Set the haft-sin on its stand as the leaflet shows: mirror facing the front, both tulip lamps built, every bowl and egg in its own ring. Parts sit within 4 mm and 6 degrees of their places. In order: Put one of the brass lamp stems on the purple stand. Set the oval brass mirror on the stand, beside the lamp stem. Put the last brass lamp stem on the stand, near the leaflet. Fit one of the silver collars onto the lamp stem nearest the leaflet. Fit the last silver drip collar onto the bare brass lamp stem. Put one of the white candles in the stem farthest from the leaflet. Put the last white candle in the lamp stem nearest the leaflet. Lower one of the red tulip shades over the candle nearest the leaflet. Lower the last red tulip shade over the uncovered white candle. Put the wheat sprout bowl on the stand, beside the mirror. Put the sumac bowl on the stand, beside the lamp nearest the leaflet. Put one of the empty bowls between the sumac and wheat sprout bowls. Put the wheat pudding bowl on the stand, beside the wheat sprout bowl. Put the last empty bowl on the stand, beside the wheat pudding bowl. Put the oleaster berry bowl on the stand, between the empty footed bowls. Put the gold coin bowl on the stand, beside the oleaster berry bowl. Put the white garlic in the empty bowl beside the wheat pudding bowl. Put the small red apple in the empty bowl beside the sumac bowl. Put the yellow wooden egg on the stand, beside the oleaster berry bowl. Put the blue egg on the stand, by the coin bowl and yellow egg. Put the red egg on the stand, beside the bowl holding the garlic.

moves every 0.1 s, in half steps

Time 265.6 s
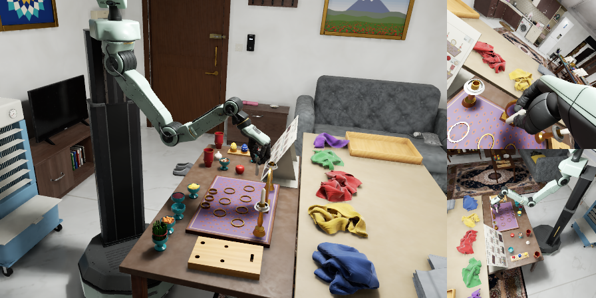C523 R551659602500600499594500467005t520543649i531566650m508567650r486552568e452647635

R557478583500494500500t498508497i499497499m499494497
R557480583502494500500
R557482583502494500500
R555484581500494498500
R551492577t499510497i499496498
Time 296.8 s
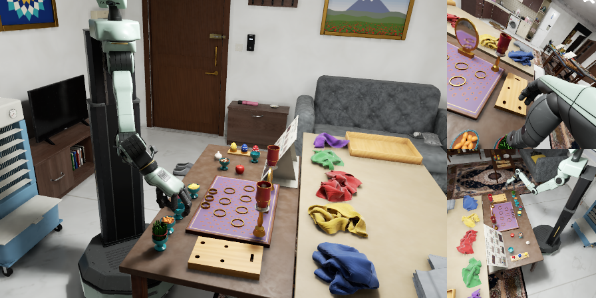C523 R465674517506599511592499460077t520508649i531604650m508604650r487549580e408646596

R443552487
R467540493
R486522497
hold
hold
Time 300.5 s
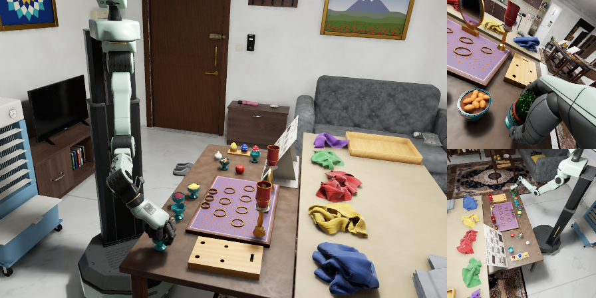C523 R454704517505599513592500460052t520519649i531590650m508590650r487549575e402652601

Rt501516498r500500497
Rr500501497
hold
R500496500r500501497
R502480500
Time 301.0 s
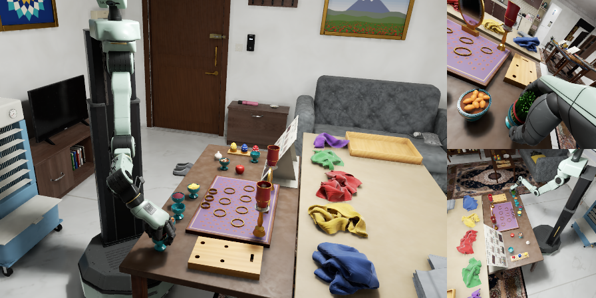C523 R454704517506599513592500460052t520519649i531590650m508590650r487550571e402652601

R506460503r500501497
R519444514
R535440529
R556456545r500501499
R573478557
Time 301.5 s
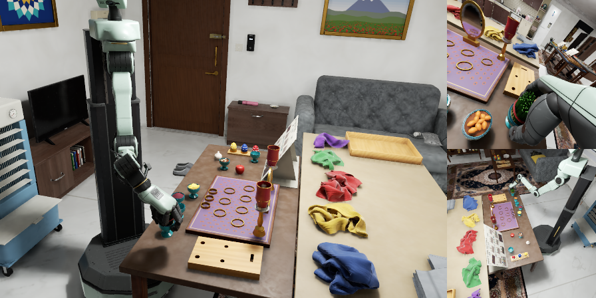C523 R462691523506599512592500460052t520519649i531590650m508590650r487551568e406653604

R581494564
R583498564
R583500564
R583498564
R581500564
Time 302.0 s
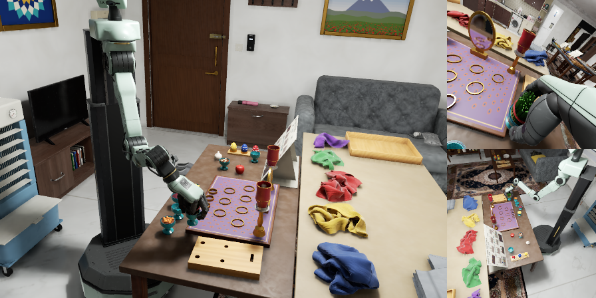C523 R485690541505599513592500460052t520519649i531590650m508590650r487551568e414658614

R583498564
R583500564
R581498564
R581498564
R583498564
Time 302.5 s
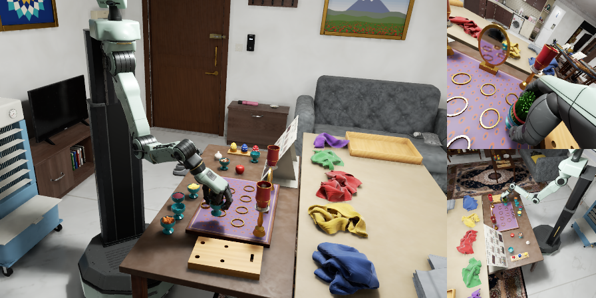C523 R508690558505599513592501460052t520519649i531590650m508590650r487551568e423659622

R583498562
R581500564
R579504561
R571510557
R551518539
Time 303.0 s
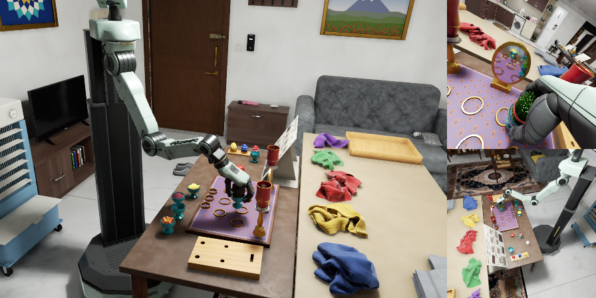C523 R530691575505599513592501460052t520519649i531590650m508590650r487551568e433657627

R526526520
R509518509
hold
hold
hold
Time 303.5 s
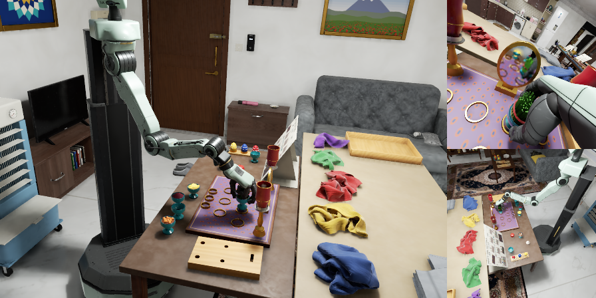C523 R534695578505599513592500460052t520519649i531590650m508590650r487551568e434657629

hold
R500500498
R500504498
R500506498
R500508500t500517498
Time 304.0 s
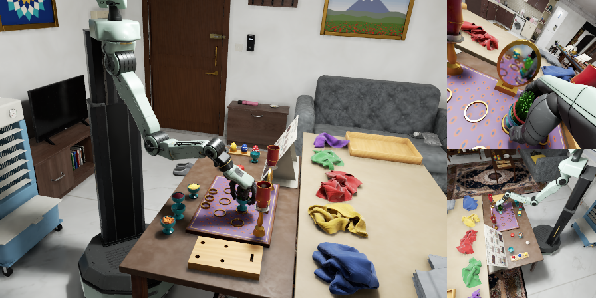C523 R534696578505599513592500460052t520519649i531590650m508590650r487551568e434657629

R500510500
R500510500
R500510500
R500510500
hold
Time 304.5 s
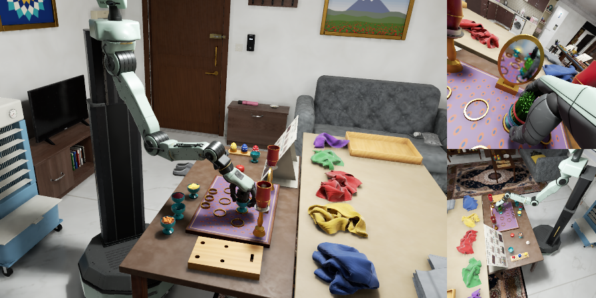C523 R534699578505599513592500460052t519519649i531590650m508590650r487551568e434657629

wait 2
R500502500t500513498i500494499m500493499
Rt500505500i500498500m500497500
Rt500499500i500501500m500501500
R500500500
R498498500i500501500m500501500
R498492500t500499500i500501500m500501500
R500474500t500498500i500503500m500503500
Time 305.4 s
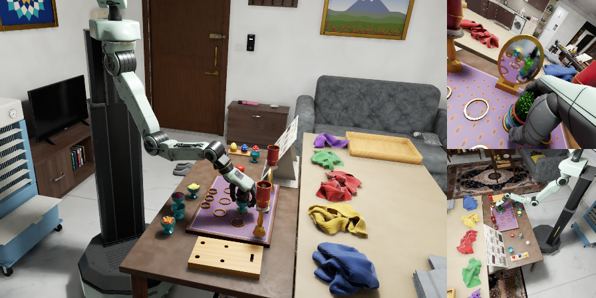C523 R534699578505599513592500460056t519517649i531592650m508592650r487551568e433657629

R500454500t500494500i499508500m500507500r500499503
R500434502t500492500i500510500m500510500r500499506
R498420502i500509500m500509500r500499506
R490428503r500499507
R476450504500500502500t501499500r500499506
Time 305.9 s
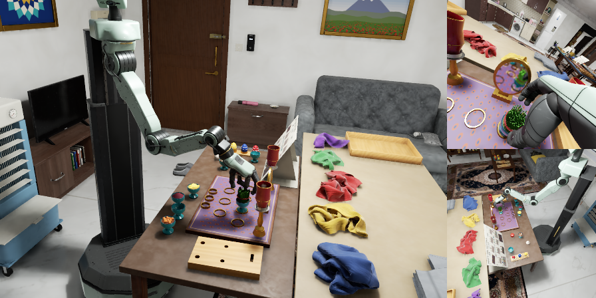C523 R534682578506599512592499460074t519509649i531603650m508602650r487550573e436655627

R445470509498500502500r500498505
R414482514496500502500r500499503
R398494519496500504500
R394502520496500504500
R396510521496500504500
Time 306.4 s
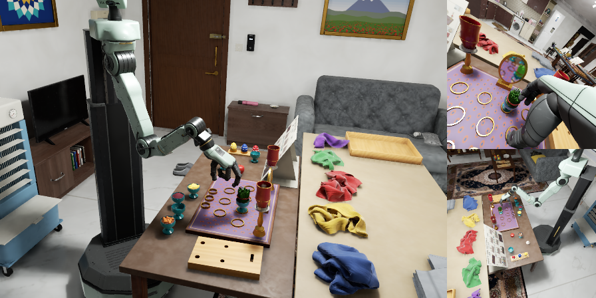C523 R511676582505600508591498459076t520509649i531604650m508603650r487548579e422664634

R394512518495500506500
R394512518
R396514521498498504500
R394518520495498506500
R396524519495500506500
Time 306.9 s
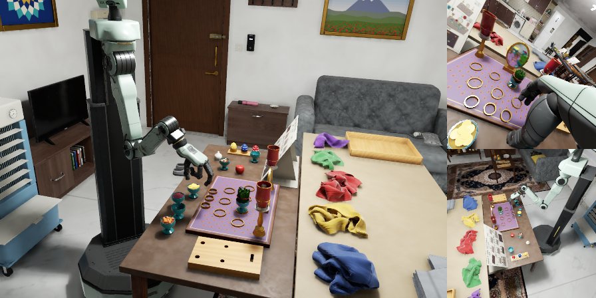C523 R481679587503600503592498460076t520509649i531604650m508603650r487548579e403672646

R404538517496500504500
R416548514498500504500
R445550511498500504500
R475544506
R492528501
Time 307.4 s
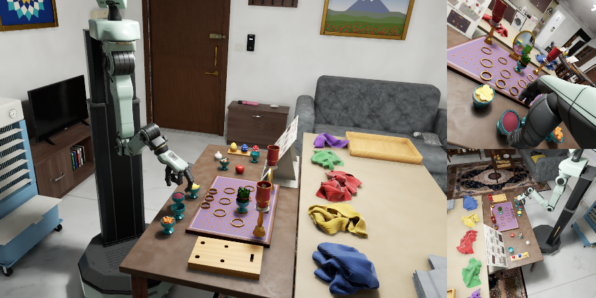C523 R463691591501600500592499460076t520509649i531604650m508603650r487548579e389674661

hold
hold
hold
hold
R500510500
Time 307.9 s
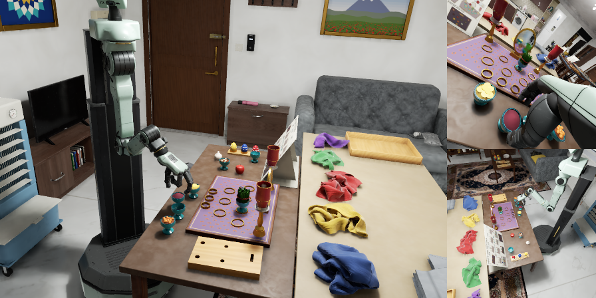C523 R462692591501600500592499460076t520509649i531604650m508603650r487548579e389674662

R500524498
R500538498
R500544500
R500540502
R500530500
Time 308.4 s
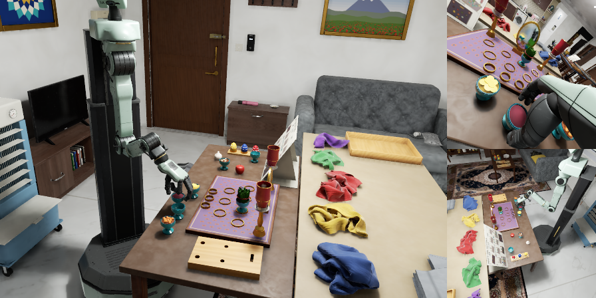C523 R463702591500600500592500460076t520509649i531604650m508603650r487548579e387674665

R500514500
hold
hold
R500500500t500503500i500498500m500496500
Rt500504500i500496500m500495500
Rt500504500m500495500
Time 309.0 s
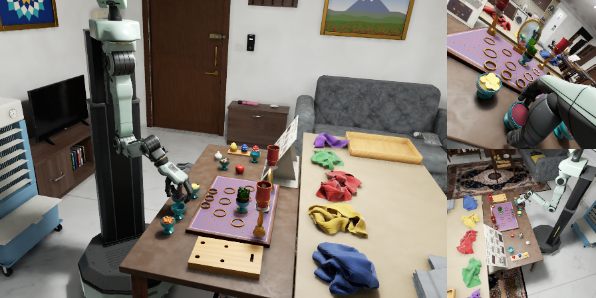C523 R463704591500600500592499460071t520511649i531602650m508600650r487548579e387674665

Rt500504500i500496500m500495500
Rt500504500i500496500m500495500
Rt499504500i500496500m500495500
Rt499504500i500495500m500495500
Rt500504500i500495500m500495500
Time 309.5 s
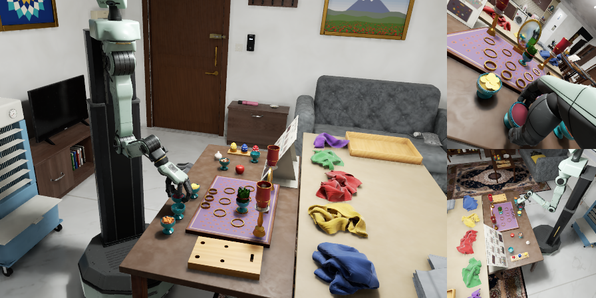C523 R463704591500600500592499460060t520516649i531596650m508594650r487548579e387674665

Rt500504500i500494500m500495500
Rt500499500i500494500m500499500
Ri500494500
Rt500506499i500498499m500497499
Rt501514498i499496499m500494498r500500497
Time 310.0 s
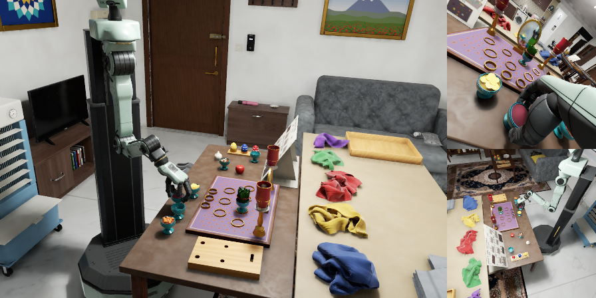C523 R463704591500600500592499460055t519516649i531590650m508590650r487548579e387674665

Rt502519498i499494499m500492498r500500496
Ri499493499
Ri499491499m500491498r500500497
Rt500516498r500500497
Rr500500497
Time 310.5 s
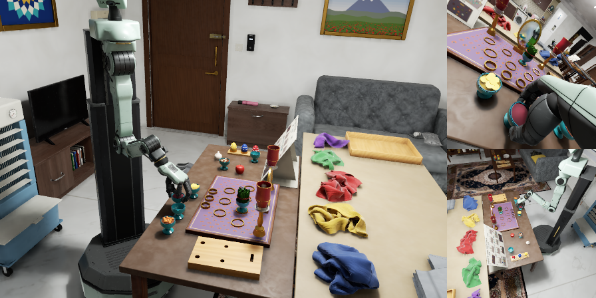C523 R463704591500600500592499460052t520518649i531590650m508590650r487549574e386674665

Rr500501497
R500488500r500501497
R504470500
R522454502r500501497
R550444505
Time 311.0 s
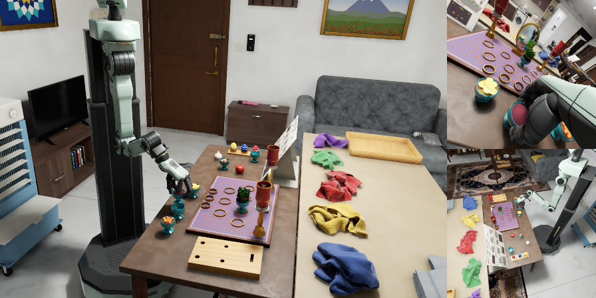C523 R465698591501600499591499460052t519518649i531590650m508590650r487550570e388674663

R576450507
R594466509502498502500r500501498
R601482511
R603492513
R603498519
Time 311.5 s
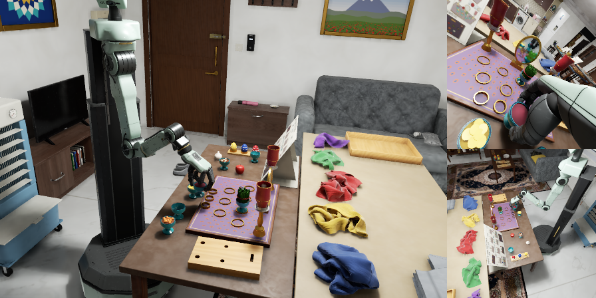C523 R490690594499600500592501460052t519518649i531590650m508590650r487551567e403672650

R602500525
R599500533
R597498541
R592498551
R589500556
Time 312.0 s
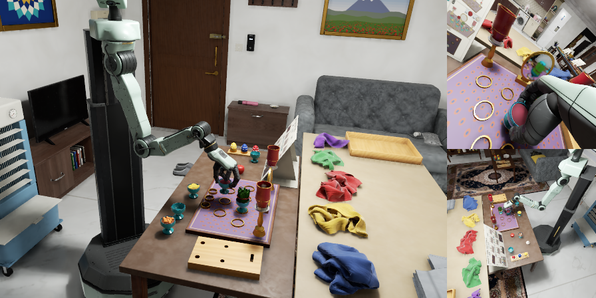C523 R517690604499600500592501460052t519518649i531590650m508590650r487551567e419668647

R585500564
R580500568
R576504569
R574510569
R559518558
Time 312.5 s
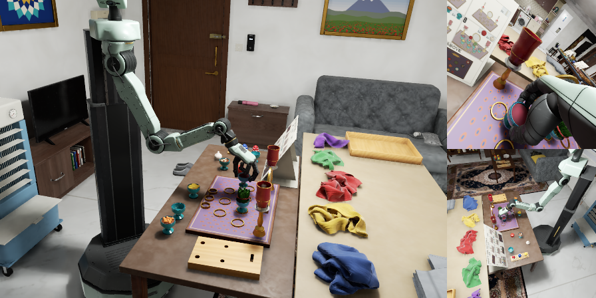C523 R540691622499600500592501460052t519518649i531590650m508590650r487551567e433663651

R539524536
R520522518
hold
hold
hold
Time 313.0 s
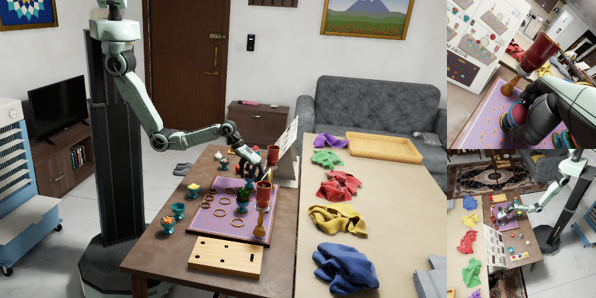C523 R546695628499600500592501460052t519518649i531590650m508590650r487551567e436662653

hold
R500502500500500498500
R500504498
R498506496500500498500
R500508498
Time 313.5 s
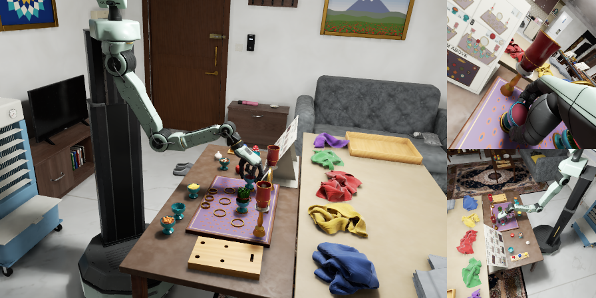C523 R546696627501600500592500461052t519518649i531590650m508590650r487551567e435662653

R500510500
R500510500
R498510500
R498508500
R500506500
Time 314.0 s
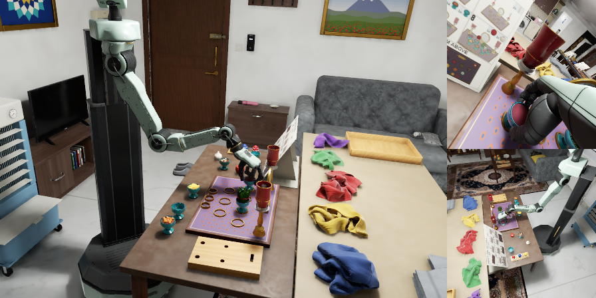C523 R546699627501600500592499461052t519518649i531590650m508590650r487551567e434663653

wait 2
Rt500511499i500494499m500494499
R500504500t500503500i500498500m500498500
R500502500t500499500i500501500m500501500
hold
R500498500i500501500m500501500
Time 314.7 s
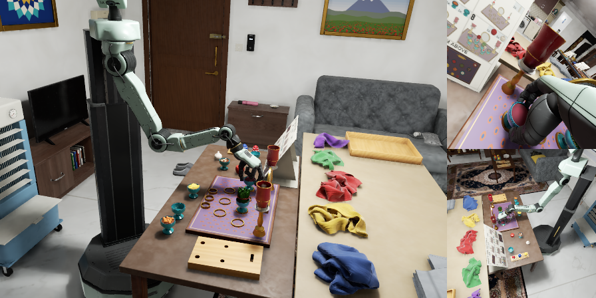C523 R546699627501600500592499460056t519516649i531592650m508591650r487551567e434663653

R500492500t500499500i500501500m500501500
R500476500t500497500i500504500m500504500
R498458500t500493500i500508500m500508500r500499504
R494444501t500492500i500510500m500511500r500499506
R485442507t500494500i500508500r500500508
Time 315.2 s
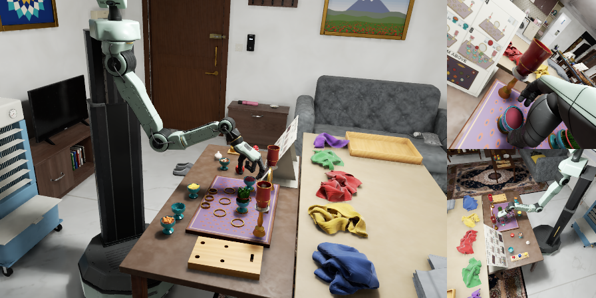C523 R545689628501600500592499460072t519509649i531601650m508600650r487550572e435662653

R468462519500498500500t500498500r500499507
R457486534r500499506
R468496561500496502500r500498504
R488496585500494502500
R507496599500494502500
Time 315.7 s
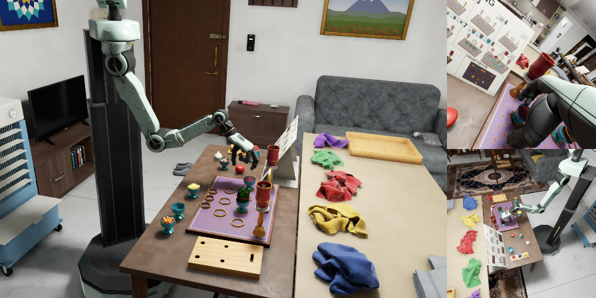C523 R538684643502600500593498464075t519508649i531603650m508603650r487548579e430665658

R519496604500494502500r500500501
R525494605500494502500
R527494603
R529494603502496500500
R529496601502496500500
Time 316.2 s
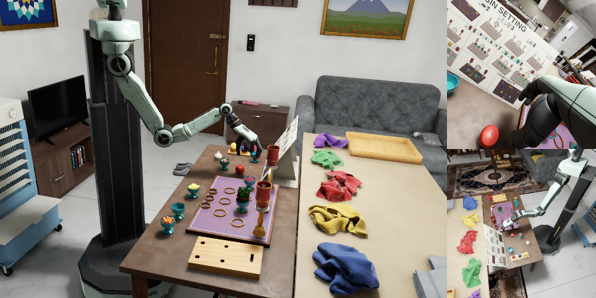C523 R545683673500600500595500468075t519509649i531603650m508603650r487548580e436662668

R531496601500496500500
R531496601500496500500
R533498601
R533500601500496498500
R531504599500494498500
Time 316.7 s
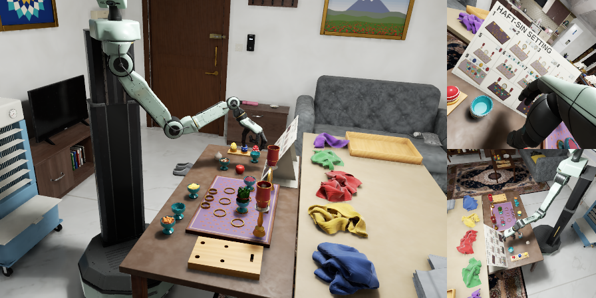C523 R554683701500600499596500471075t519509649i531603650m508603650r487548580e446655680

R531510597
R528530585502498500500
R522548566502496500500
R513552537
R505544514
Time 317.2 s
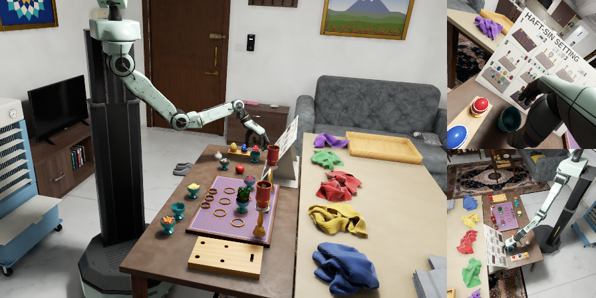C523 R560693719499600499596501473075t519509649i531603650m508603650r487548580e452647690

R502524500
R500508498
R500500498500500498500
hold
R500502500
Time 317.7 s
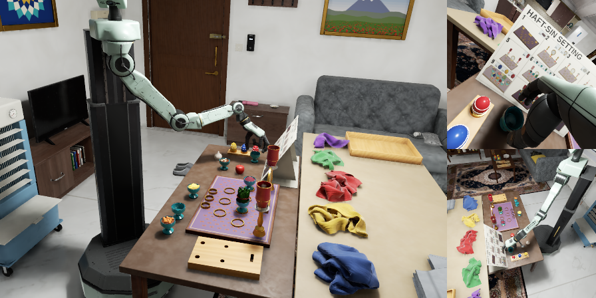C523 R560695719500600499596500474075t519509649i531603650m508603650r487548580e451648690

R500516498
R500532498
R500538498
R502534500
R500520500
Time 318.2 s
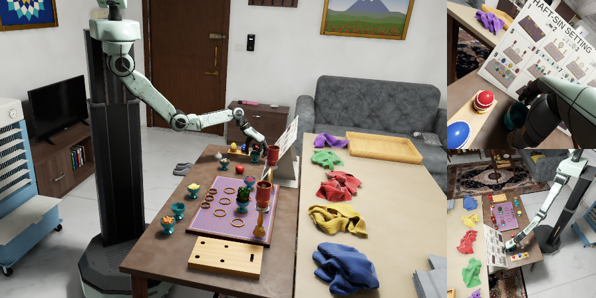C523 R561704719500600499596500474075t519509649i531603650m508603650r487548580e451648690

hold
hold
R500500500
hold
Rt500503500i500498500m500496500
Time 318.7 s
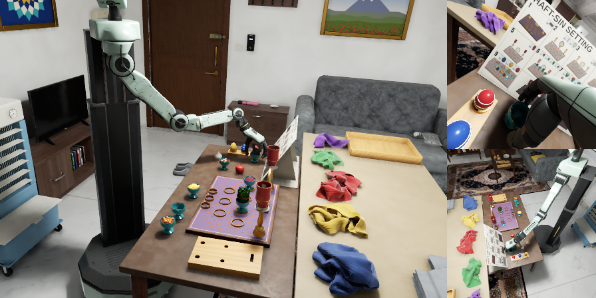C523 R561704719500600499596500473075t519509649i531603650m508603650r487548580e451648690

Rt500504500i500496500m500495500
Rt500504500m500495500
Rt500504500i500496500m500495500
Rt500504500i500496500m500495500
Rt500504500i500496500m500495500
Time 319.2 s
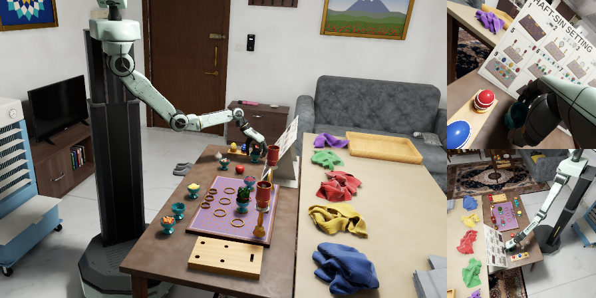C523 R561704719500600499596500473062t519514649i531597650m508595650r487548580e451648690

Rt500504500i500495500m500495500
Rt500504500i500495500m500495500
Rt500504500i500494500m500495500
Rt500499500i500494500m501500500
Ri500494500
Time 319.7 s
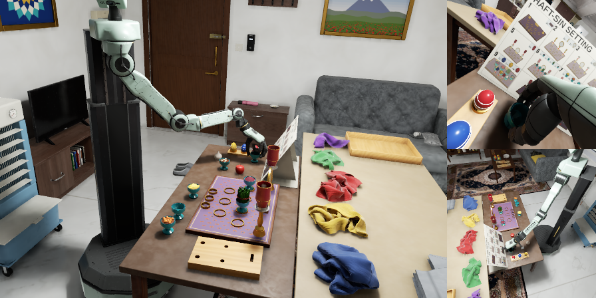C523 R561704719500600499596500473056t519516649i531590650m508591650r487548580e451648690

Rt500506499i499498499m500497499r500500499
Rt501514498i499496499m500493498r500500496
Rt501519498i499494499m499491498
Rt501517498r500500496
Ri499491499m500491498r500500497
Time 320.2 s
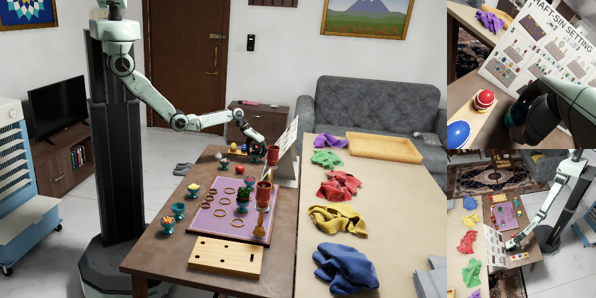C523 R561704719500600499596500473053t520518649i531590650m508590650r487549575e451648690

Rr500500497
Rr500500497
Rr500501497
R498488498
R498470496r500501497
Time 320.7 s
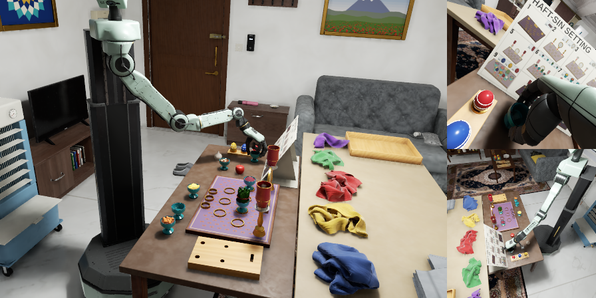C523 R561702719500600499596499474053t520518649i531590650m508590650r487549571e451648689

R492454481
R480440460r500501497
R469440439
R465450423
R462464414r500501499
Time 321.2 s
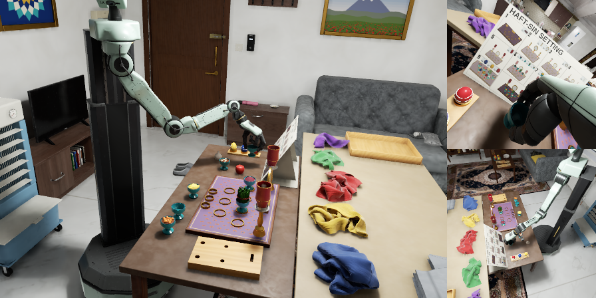C523 R554687704501600500596499474053t520518649i531590650m508590650r487551568e445654683

R460472410500502502500
R460478408
R460480406
R462480406
R466482405
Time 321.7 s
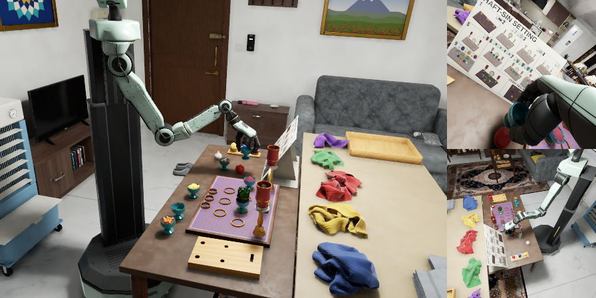C523 R543681678501600500596499473053t520518649i531590650m508590650r487551567e436662671

R471482401
R477480401
R481480402
R487480400
R491480401
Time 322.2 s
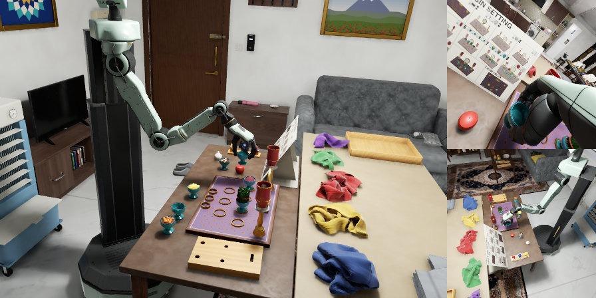C523 R537676650501600500596499473053t520518649i531590650m508590650r487551567e433664661

R495480399
R501482400
R505484400
R505488400
R505498398
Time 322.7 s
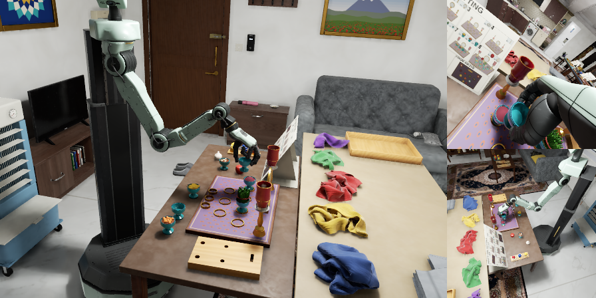C523 R538672622500600500596500473053t520518649i531590650m508590650r487551567e437660649

R507518404
R506542414
R504562432t499516498
R502580456
R502580478
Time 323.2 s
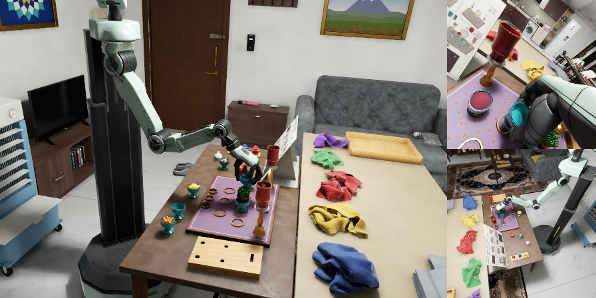C523 R539688603499600500596501473053t518518649i531590650m508590650r487551567e436659641

R501560494
R500536500
R500516502
R500502502
Rt502516498
